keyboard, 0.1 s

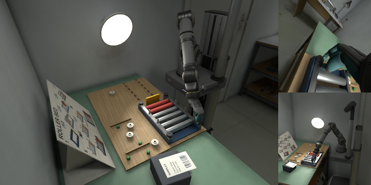R 256 584 611, 0 100 0, 14 0 -99, 6, tips 11 26 103, 14 51 104, 6 38 52. Base. Camera 647, -2 55 83, 100 4 0

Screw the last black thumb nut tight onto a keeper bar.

> x6
